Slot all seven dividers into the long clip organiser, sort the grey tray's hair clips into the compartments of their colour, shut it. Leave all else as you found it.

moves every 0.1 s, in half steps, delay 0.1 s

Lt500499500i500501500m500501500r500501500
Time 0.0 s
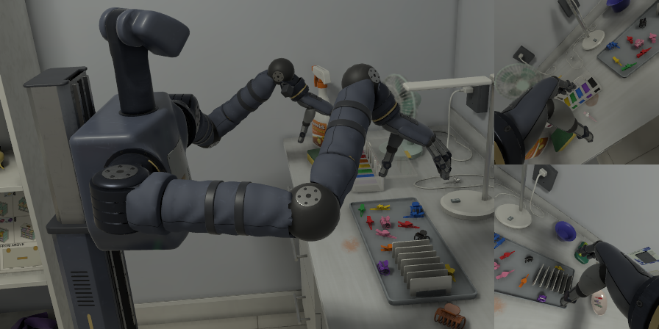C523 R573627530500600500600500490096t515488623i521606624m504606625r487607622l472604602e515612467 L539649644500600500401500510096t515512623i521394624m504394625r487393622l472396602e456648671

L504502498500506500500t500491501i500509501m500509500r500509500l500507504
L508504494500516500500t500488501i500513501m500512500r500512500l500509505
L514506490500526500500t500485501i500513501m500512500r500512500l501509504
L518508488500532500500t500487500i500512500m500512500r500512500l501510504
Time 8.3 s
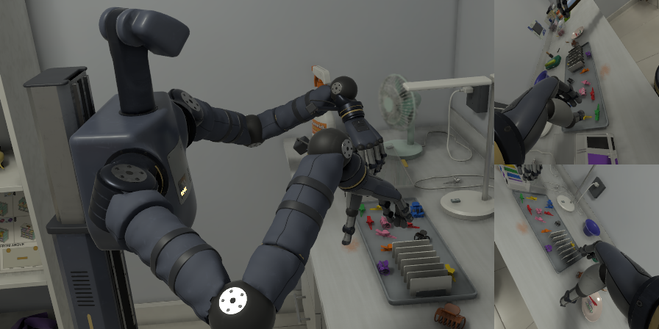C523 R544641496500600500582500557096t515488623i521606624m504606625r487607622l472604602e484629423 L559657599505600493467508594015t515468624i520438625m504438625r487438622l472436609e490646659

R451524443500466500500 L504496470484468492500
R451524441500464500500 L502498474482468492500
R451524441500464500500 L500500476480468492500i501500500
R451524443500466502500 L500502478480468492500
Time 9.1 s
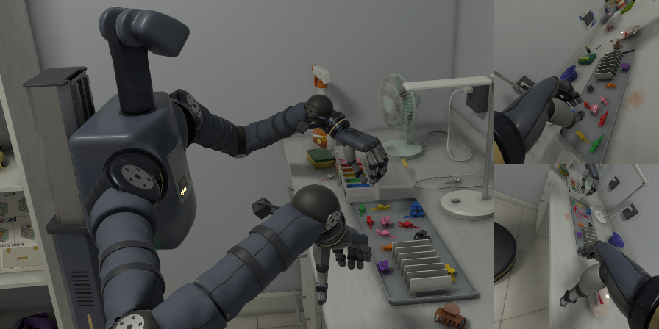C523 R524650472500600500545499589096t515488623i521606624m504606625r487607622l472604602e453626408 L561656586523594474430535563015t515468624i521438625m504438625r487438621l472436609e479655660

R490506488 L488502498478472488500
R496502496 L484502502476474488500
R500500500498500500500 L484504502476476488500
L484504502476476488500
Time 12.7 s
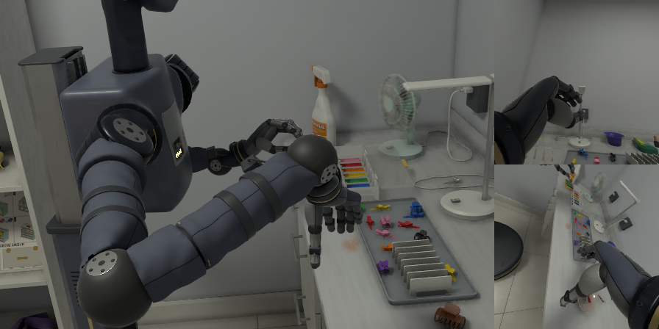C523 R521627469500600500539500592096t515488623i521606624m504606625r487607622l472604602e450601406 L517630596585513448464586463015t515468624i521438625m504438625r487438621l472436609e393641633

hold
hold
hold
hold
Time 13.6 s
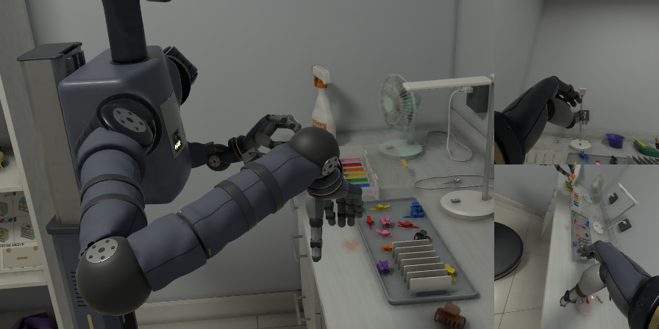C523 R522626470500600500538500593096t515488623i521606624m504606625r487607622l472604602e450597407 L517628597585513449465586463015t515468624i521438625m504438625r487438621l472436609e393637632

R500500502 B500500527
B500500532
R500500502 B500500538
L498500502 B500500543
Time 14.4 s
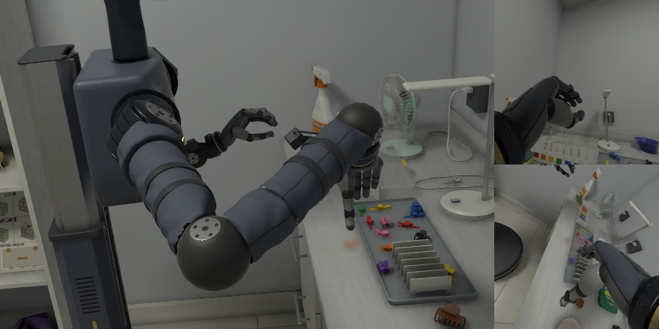C523 R537626496500600500515500599096t515488623i521606624m504606625r487607622l472604602e480598416 L502628617595513471474586456015t515468624i521438625m504438625r487438621l472436609e374637624

B500500567
B500500571
R500500502 B500500574
B500500577
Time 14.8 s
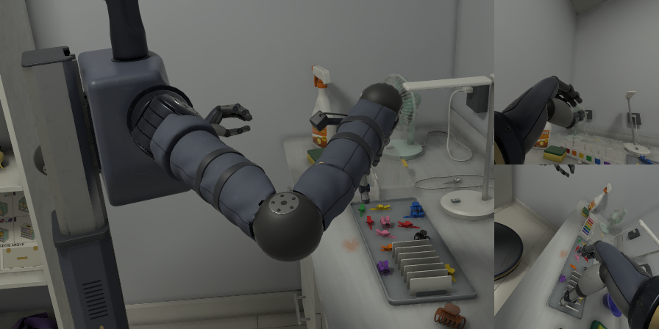C523 R544626520500600500494500600096t515488623i521606624m504606625r487607622l472604602e504598430 L485629632599513491484586451015t515468624i521438625m504438625r487438621l472436609e359637612

B500500580
B500500582
R500500500500498500500 B500500584
B500500585
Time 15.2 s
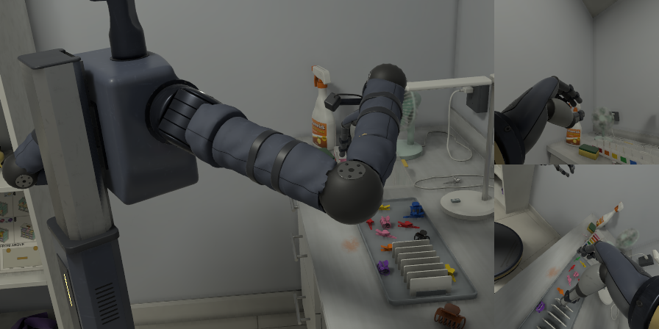C523 R547626550500600500471500596096t515488623i521606624m504606625r487607622l472604602e529598452 L462629644598513515496586449015t515468624i521438625m504438625r487438621l472436609e345637595

B500500586
B500500587
L498500500 B500500587
B500500586
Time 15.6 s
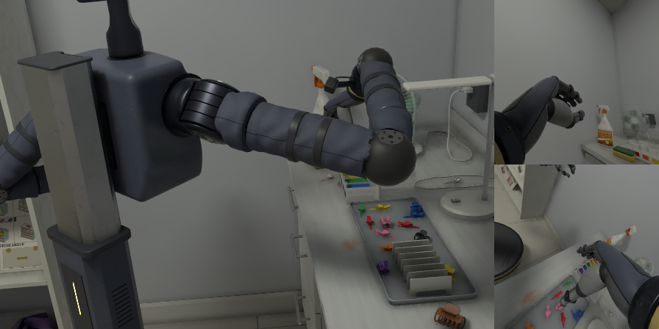C523 R541626581500600500446500584096t515488623i521606624m504606625r487607622l472604602e549598483 L435628651591513539509586449015t515468624i521438625m504438625r487438621l472436609e335637574

B500500585
B500500584
B500500582
B500500580
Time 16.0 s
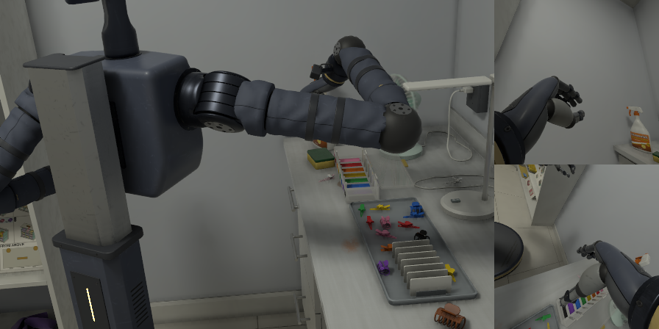C523 R528626610500600500427500568096t515488623i521606624m504606625r487607622l472604602e561598517 L408629650578513561522586453015t515468624i521438625m504438625r487438621l472436609e330637550

B500500577
B500500573
B500500570
B500500566
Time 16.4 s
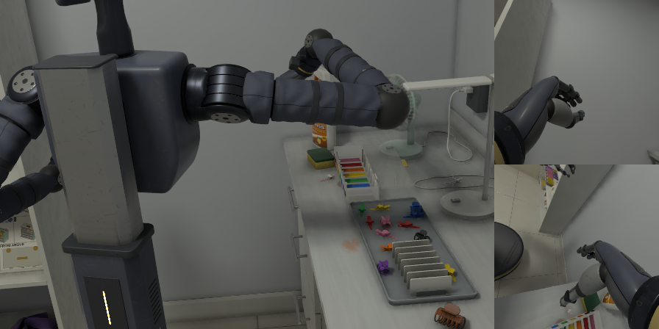C523 R511626632500600500413500550096t515488623i521606624m504606625r487607622l472604602e564598549 L384629644562513577532586459015t515468624i521438625m504438625r487438621l472436609e331637529

B500500562
B500500557
L502498500 B500500552
B500500547
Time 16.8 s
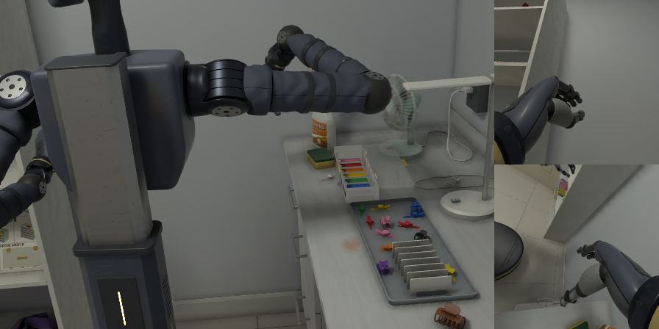C523 R493626646500600500406500533096t515488623i521606624m504606625r487607622l472604602e560598576 L367629636547513587538586466015t515468624i521438625m504438625r487438621l472436609e336637512

R502500498 B500500542
L500500500 B500500536
B500500530
B500500524
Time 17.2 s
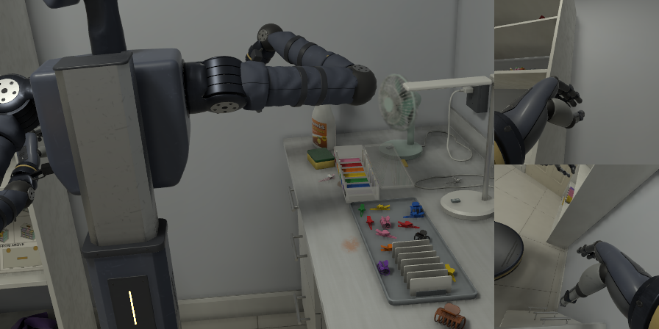C523 R481626654500600500402500522096t515488623i521606624m504606625r487607622l472604602e555598593 L357628628537513592542586471015t515468624i521438625m504438625r487438621l472436609e341637501

L500500502 B500500518
R502498500500502500500 L502500502 B500500512
B500500506
B505500501
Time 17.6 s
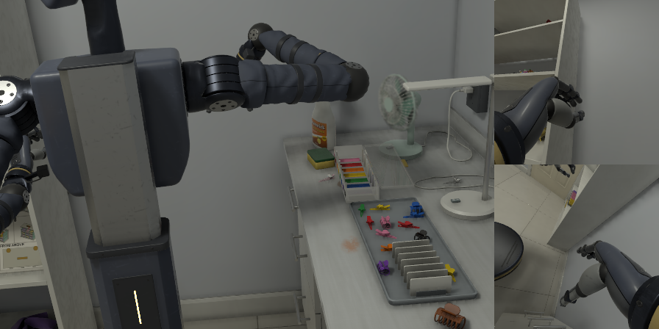C523 R475626656500600500402500518096t515488623i521606624m504606625r487607622l472604602e552598600 L353628625532513594544586473015t515468624i521438625m504438625r487438621l472436609e343637496

B518500497
B534500493
B546500491
B554500490
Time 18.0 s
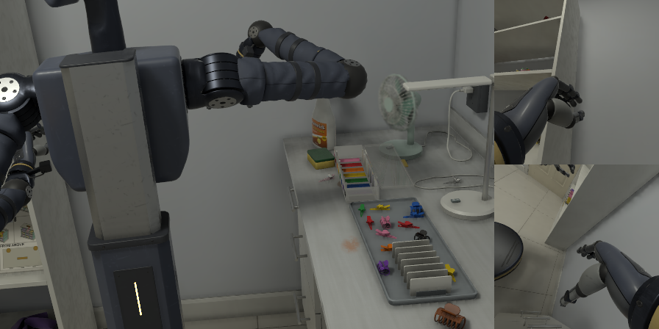C523 R476625665500600500402500519096t515488623i521606624m504606625r487607622l472604602e552597606 L353628635533513594543586473015t515468624i521438625m504438625r487438621l472436609e343637504

B557500490
R500500498 B554499490
B546500491
B533500495
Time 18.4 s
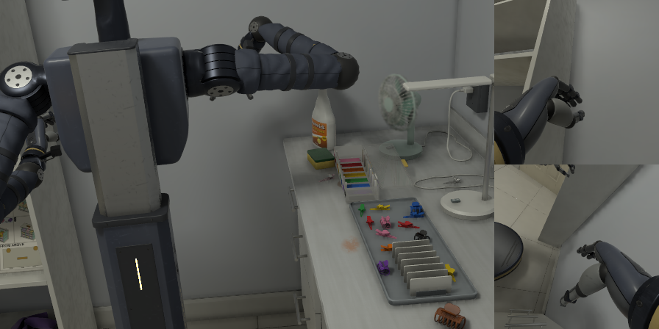C523 R476626688500600500402500522096t515488623i521606624m504606625r487607622l472604602e551598626 L353629661536514592542586471015t515468624i521438625m504438625r487438621l472436609e339637529

B518500497
B506500496
B501500493
B501500486
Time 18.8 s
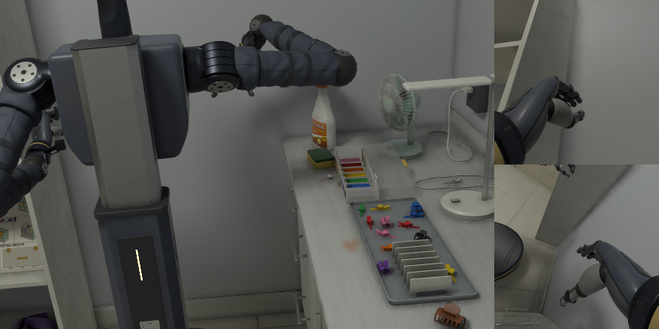C523 R477626694500600500403500523096t515488623i521606624m504606625r487607622l472604602e551598634 L353628669537513592542586471015t515468624i521438625m504438625r487438621l472436609e337637540

B504500477
R502502504 B506500469
B507500462
B507500455
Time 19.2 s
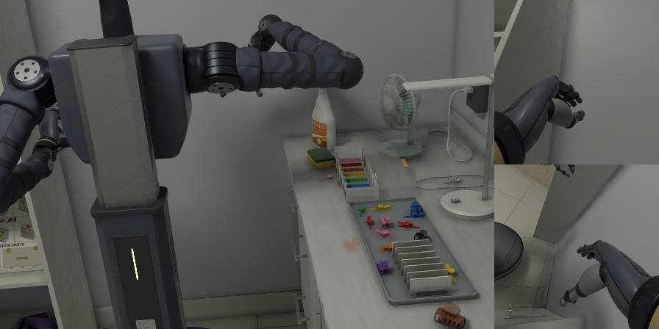C523 R485626691500600500405500530096t515488623i521606624m504606625r487607622l472604602e554597627 L360629675544514589540586467015t515468624i521438625m504438625r487438621l472436609e335637547

B508499448
R502500498 L502500500 B510499442
L502500502 B511499437
B512499432
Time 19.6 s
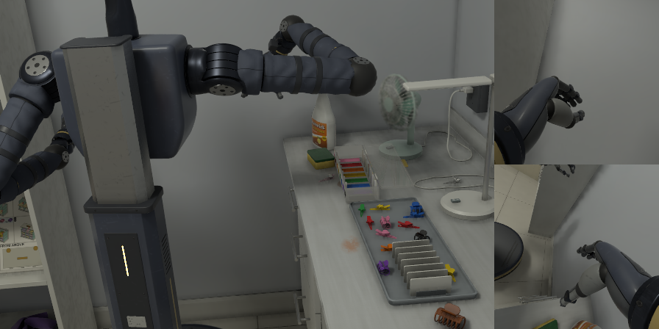C523 R502626682500600500411500545096t515488623i521606624m504606625r487607622l472604602e559597609 L375628687557513581534586462015t515468624i521438625m504438625r487438621l472436609e330638564

B513499428
B514499424
B514499421
B514499418
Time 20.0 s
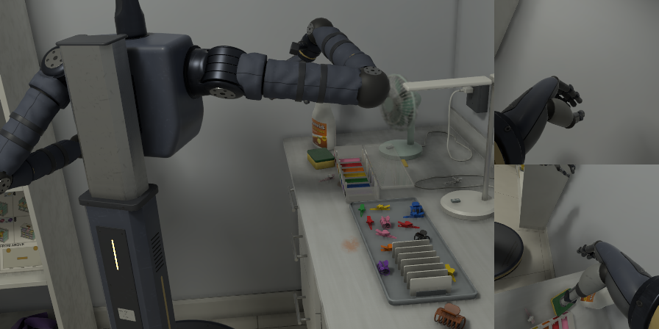C523 R522626667500600500423500564096t515488623i521606624m504606625r487607622l472604602e561597584 L399628700574513566525586455015t515468624i521438625m504438625r487438621l472436609e328638588

L502500500 B514499417
B515499416
B515499416
B514499416
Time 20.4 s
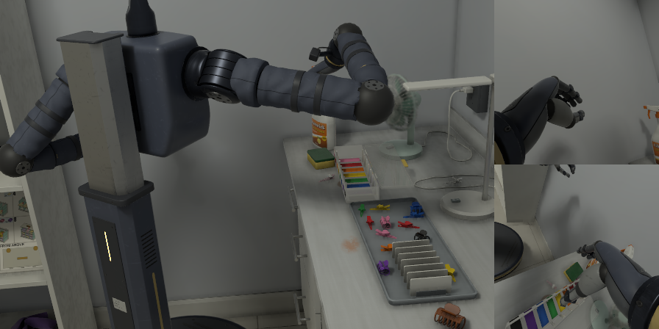C523 R539626646500600500441500581096t515488623i521606624m504606625r487607622l472604602e557597556 L429628708588513546513586450015t515468624i521438625m504438625r487438621l472436609e333638617

B514499417
B514499419
B514499422
B513499425
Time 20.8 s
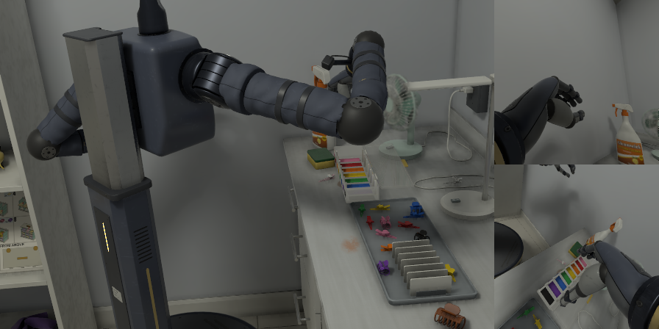C523 R551626621500600500463500593096t515488623i521606624m504606625r487607622l472604602e546597529 L459628708596513523500586449015t515468624i521438625m504438625r487438621l472436609e344638644

B512499429
B511499434
B511499440
L498500500 B510499446
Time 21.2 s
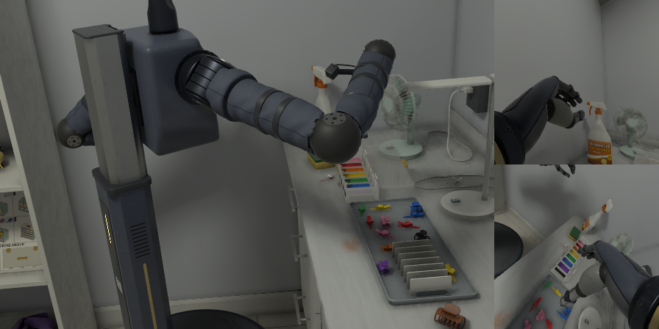C523 R556626598500600500483500598096t515488623i521606624m504606625r487607622l472604602e531597508 L484628702599513503490586450015t515468624i521438625m504438625r487438621l472436609e358638664

B509499452
L498500502 B507499459
B506499466
B505499473
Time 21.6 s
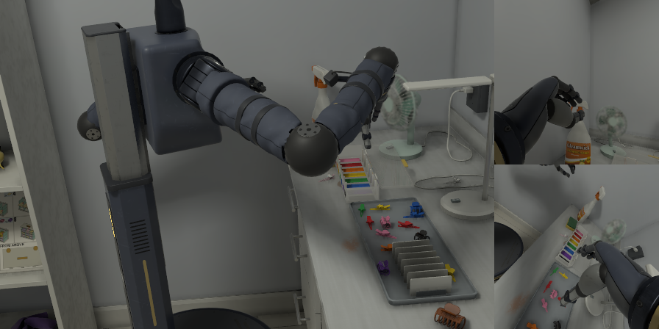C523 R557626582500600500496500600096t515488623i521606624m504606625r487607622l472604602e519597496 L500628696598513489483586452015t515468624i521438625m504438625r487438621l472436609e371638676

R500500502 B503499480
B502499488
R500498502
R500498502
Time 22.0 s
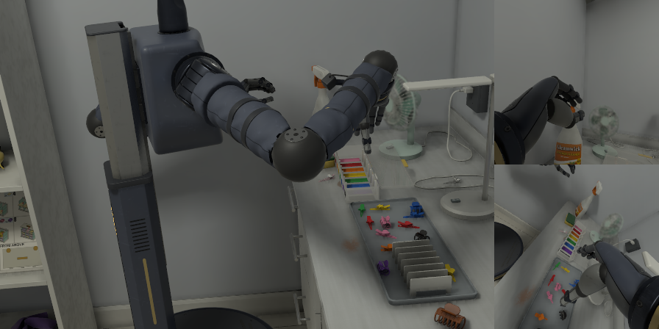C523 R556626576500600500502500600096t515488623i521606624m504606625r487607622l472604602e513597492 L506628693598513484480586453015t515468624i521438625m504438625r487438621l472436609e377638680

L498500502
hold
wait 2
B500500500
Rr500498500
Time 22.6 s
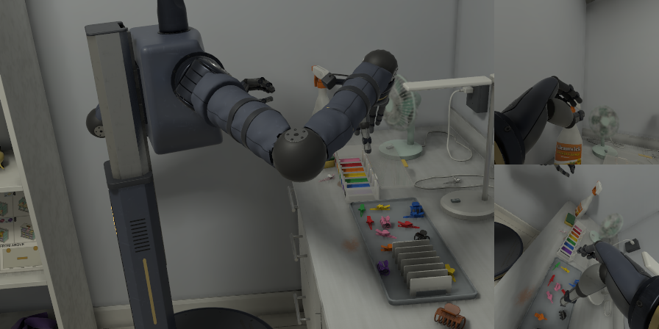C523 R556626577500600500502500600096t515488623i521606624m504606625r487607622l472604602e513597492 L505628693598513484480586453015t515468624i521438625m504438625r487438621l472436609e377637681

Ri501500500m501500500r500475500l501490505
Ri502500500m502500500r501445484l504460505
Ri502500500r502442458l507438483
Rr502465448l506451456
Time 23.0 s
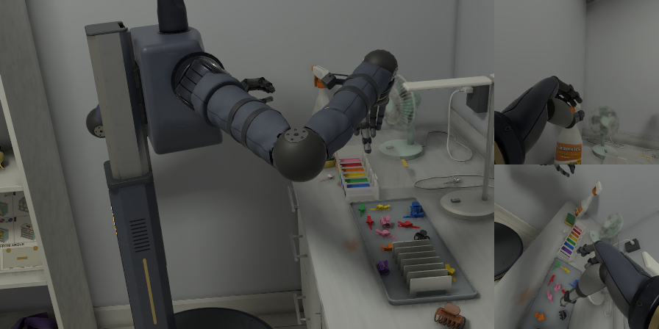C523 R556626577500600500502500600096t515488623i523605624m505606625r488561613l475574609e513597492 L505628693598513484480586453015t515468624i521438625m504438625r487438621l472436609e377637681

Rr501490464l503479458
Rl500499479
Rr500501497l500500494
R502504496t500505501i500492501m500495500r500500499l500500495
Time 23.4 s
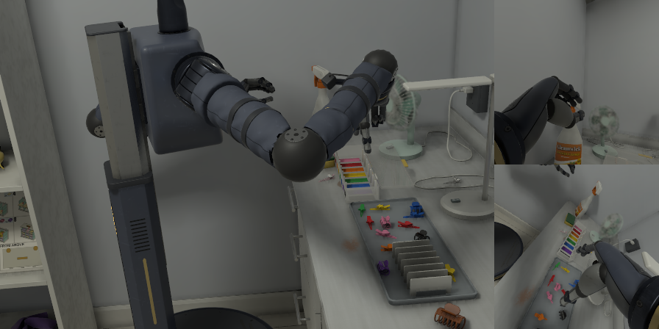C523 R556626577500600500502500600096t515488623i523606624m506606625r490540567l478539564e513597492 L505628693598513484480586453015t515468624i521438625m504438625r487438621l472436609e377637681

R512520480t500512501i500485501m500488500
R521538462500498500500t500513501i501486500m500488500
R529554448t500513500i501489500m500488500
R535562439500498500500t500512500i500488500m500488500
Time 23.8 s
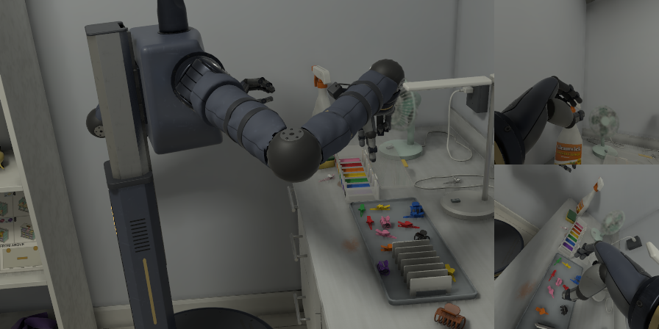C523 R560631571500600500501500600076t515501624i524590625m506594625r490540566l478539560e511597490 L505628693598513484480586453015t515468624i521438625m504438625r487438621l472436609e377637681

R537566435500498500500t500513500i500487500m500488500
R537568435500498500500t500512500i500488500m500488500
R537568433500498498500t500511500i500488500m500488500
R537566433500496498500t500509500i500488500m500488500
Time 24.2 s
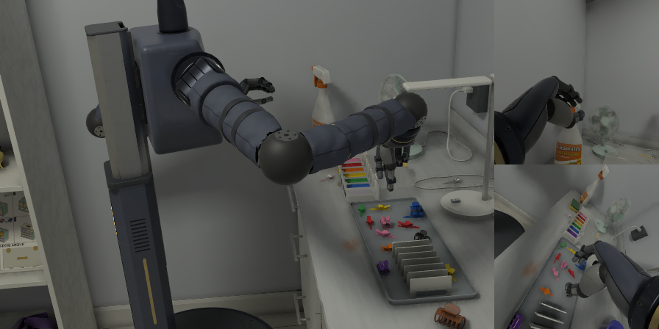C523 R568646557500600500499500600045t515516624i524574625m506578625r490540566l478539560e507597488 L505628693598513484480586453015t515468624i521438625m504438625r487438621l472436609e377637681

R535564437t500509500i500488500m501488500
R531560445t500510500i500494500m501488500
R523554458498498500500t500511500i500495500m500495500
R516548472t500504500m500495500
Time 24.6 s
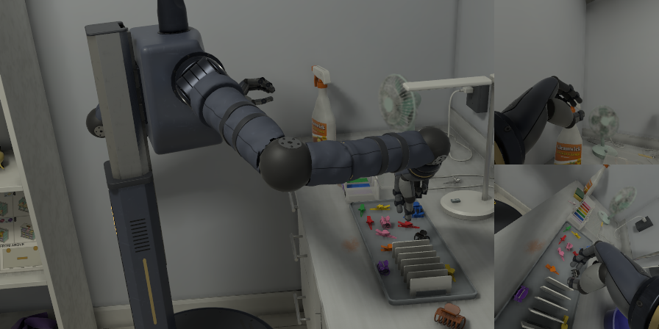C523 R575659545500600501498499600019t515528625i524562626m507563626r490540566l478539560e507600489 L505628693598513484480586453015t515468624i521438625m504438625r487438621l472436609e377637681

R508542486t500504500
R504534494t500504499i499497499m500496499
R502520498t501514496i499493498m499493497r500500497l501501498
Rt500501500i500501500m499500500r501500500l501501500
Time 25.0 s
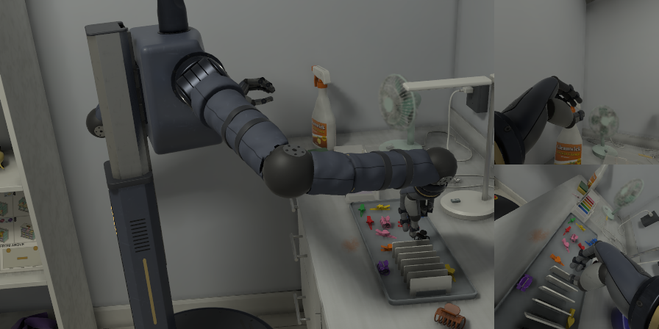C523 R576668541500600500497500600008t515535624i523558625m506559625r490540566l478539559e509604491 L505628693598513484480586453015t515468624i521438625m504438625r487438621l472436609e377637681

Rm500502501r500500501
Rl500500501
Ri500501500
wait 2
R500512500
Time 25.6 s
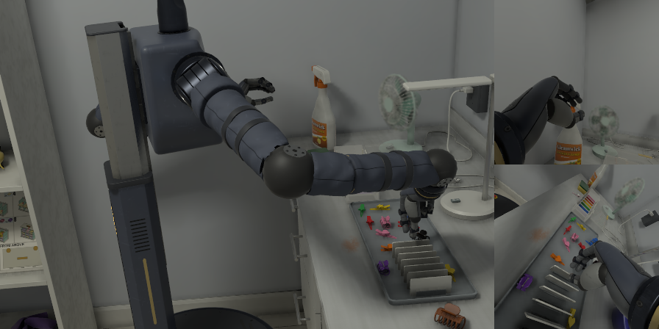C523 R576668541500600500497500600009t515534624i524559625m506559625r490540566l479539559e509605491 L505628693598513484480586453015t515468624i521438625m504438625r487438621l472436609e377637681

R500524502
R500526502
R502522500
R500518500
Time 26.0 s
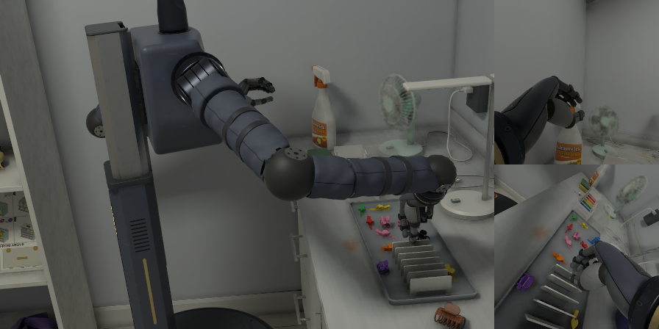C523 R576672542500600500497500600009t515534624i524559625m506559625r490540566l478539559e509607492 L505628693598513484480586453015t515468624i521438625m504438625r487438621l472436609e377637681

R500514500
R500508500
R500504500
hold
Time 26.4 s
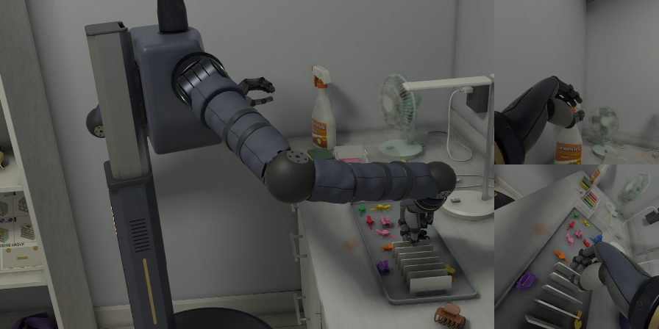C523 R577675542500600500497500600009t515534624i524559625m506559625r490540566l478539559e509608492 L505628693598513484480586453015t515468624i521438625m504438625r487438621l472436609e377637681

hold
Rt500504500i500497500m500496500
Rt500505500i500496500m500495500
Rt500505500i500496500m500495500
Rt500505500i500495500m500495500
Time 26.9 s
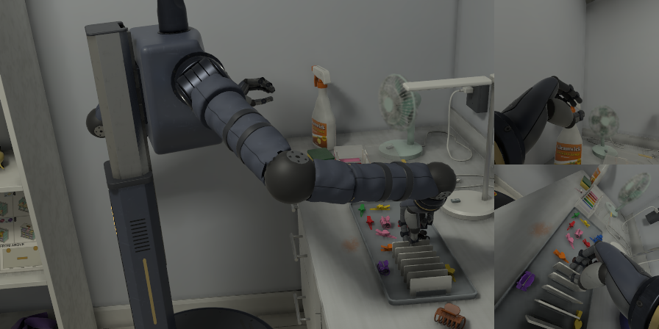C523 R577675542500600500497500600004t515537624i524557625m506556625r490540566l478539559e509608492 L505628693598513484480586453015t515468624i521438625m504438625r487438621l472436609e377637681

Rt500501500i500495500m500499500
Rt500502499i500499500m500499499
Rt500507497i499499499m500497498r500500499l500500499
Rt501512496i499498498m500495498r500500497l501500497
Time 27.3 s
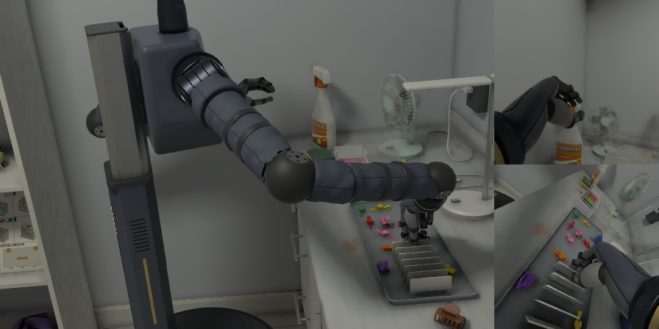C523 R577675542500600500497500600000t515538625i524553626m506554626r490540566l478539559e509608492 L505628693598513484480586453015t515468624i521438625m504438625r487438621l472436609e377637681

R500498500t501513496i499496498m499494497
R500486500i499495498r500500497l501501497
R500472500t501511496r500500497
R500458500l500500498
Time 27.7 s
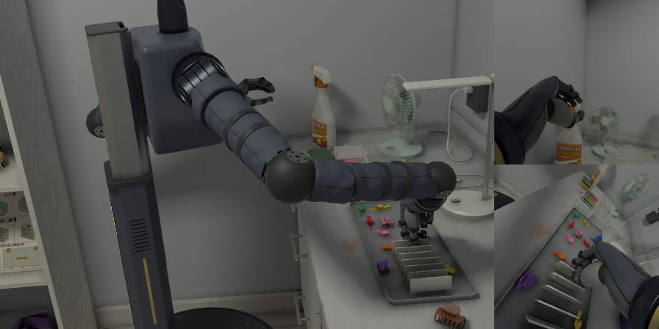C523 R577674542500600500497500600000t515541624i524554625m506554625r490540563l479540556e509608492 L505628693598513484480586453015t515468624i521438625m504438625r487438621l472436609e377637681

R500448504r500500497l500500498e498470490
R496442524502500500500e502476494
R495444548r500501497l500501498
R491464576
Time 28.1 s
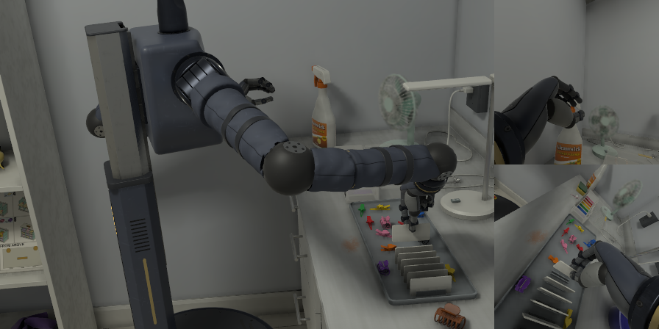C523 R576663543500600500497500600000t515541624i524554625m506553625r490540559l479540554e509603490 L505628693598513484480586453015t515468624i521438625m504438625r487438621l472436609e377637681

R492484598500502498500
R490496608502502498500r500501498l500501498
R490496608502502498500
R488496608502502498500
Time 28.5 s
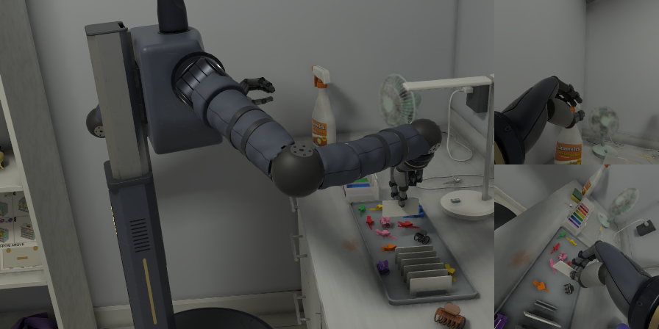C523 R575658563501600500498500600000t515541624i524554625m506553625r490541557l478541552e513607494 L505628693598513484480586453015t515468624i521438625m504438625r487438621l472436609e377637681

R488494608502502496500r500502499e539524539
R488494608e541526545
R490494608502502498500e541530553
R490496608502502498500
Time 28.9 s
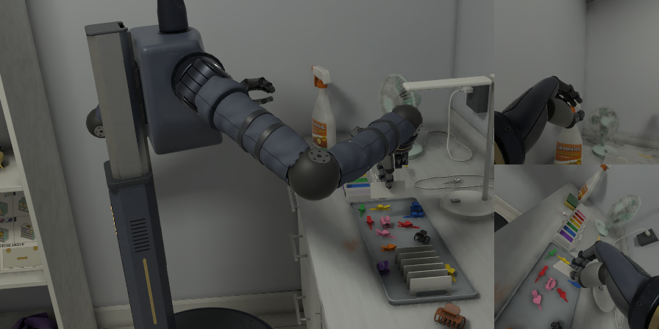C523 R572657586503600501499499600000t515541624i524554625m506553625r490543555l478542551e521613503 L505628693598513484480586453015t515468624i521438625m504438625r487438621l472436609e377638681

R490496608502502496500
R488496608
R488494608502502498500
R490494606502502498500
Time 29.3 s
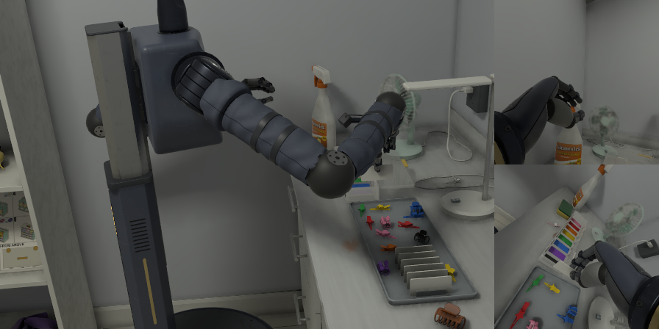C523 R570657610505600502500498600000t515541624i524554625m506553625r490543555l478542551e531619517 L505628693598513484480586453015t515468624i521438625m504438625r487438621l472436609e377637681

R490494606502502496500
R488494606
R488496608502502498500
R490496608502502496500
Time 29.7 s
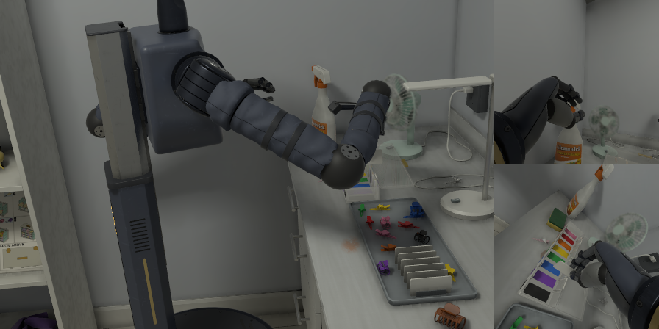C523 R568656633506600503501497600000t515541624i524554625m506553625r490543555l478542551e538623536 L505628693598513484480586453015t515468624i521438625m504438625r487438621l472436609e377637681

R488496606
R488494606502502498500
R488494606502502498500e512490594
R490494604502502496500
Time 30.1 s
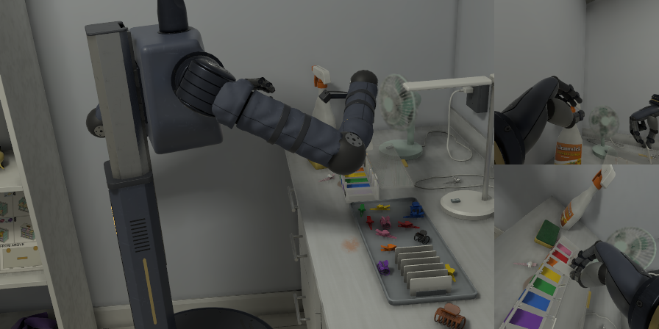C523 R565655656507600503503497600000t515541624i524554625m506553625r490543555l478542551e542624556 L505628693598513484480586453015t515468624i521438625m504438625r487438621l472436609e377637681

R490498596502502496500
R491512574
R495524546
R498530520
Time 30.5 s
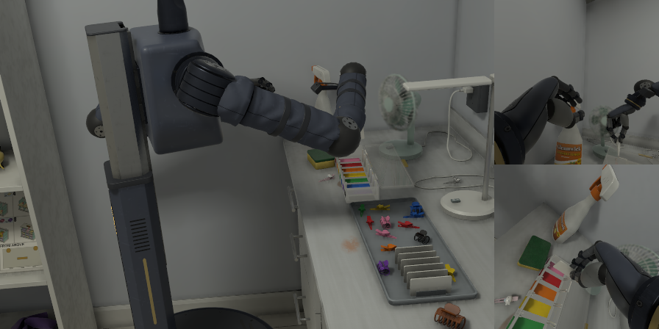C523 R563655676509600503504496600000t515541624i524554625m506553625r490543555l478542551e542622575 L505629693598513484480586452015t515468624i521438625m504438625r487438621l472436609e377637681

R500528504
R502522498
R500518498
hold
